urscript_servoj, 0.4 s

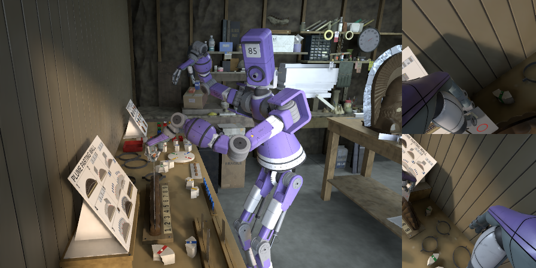R joints 130 80 -48 111 -84 114 -149, 334 -371 542, 1 1 -100, 100 0 1, 96, tips 15 -12 123, 21 106 124, 4 106 125, -13 107 122. L joints 82 11 -50 78 32 -77 31, 636 -14 238, 8 -3 -100, -95 30 -9, 0, tips 15 -41 124, 23 -51 125, 8 -51 124, -10 -42 56. Torso joints 481. Base. Camera 986 1230 737, -41 -87 -28, -90 43 1
servoj([2.2626, 1.3954, -0.8447, 1.9295, -1.4592, 1.9900, -2.5987]) # right
rq_move(0) # right
set_thumb([0.015, -0.012, 0.123]) # right
set_index([0.021, 0.106, 0.124]) # right
set_middle([0.004, 0.106, 0.125]) # right
set_ring([-0.013, 0.107, 0.122]) # right
servoj([1.4362, 0.1870, -0.8801, 1.3575, 0.5602, -1.3403, 0.5328]) # left
rq_move(255) # left
set_thumb([0.015, -0.041, 0.124]) # left
set_index([0.023, -0.051, 0.125]) # left
set_middle([0.008, -0.051, 0.124]) # left
set_ring([-0.010, -0.042, 0.056]) # left
set_torso([0.481])
set_base([0.000, 0.000, 0.0000])

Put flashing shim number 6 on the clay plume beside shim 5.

servoj([1.4103, 0.1991, -0.8774, 1.3664, 0.5562, -1.3052, 0.5275]) # left
set_thumb([0.018, -0.063, 0.114]) # left
set_index([0.020, -0.040, 0.120]) # left
set_middle([0.005, -0.041, 0.119]) # left
set_ring([-0.010, -0.043, 0.056]) # left
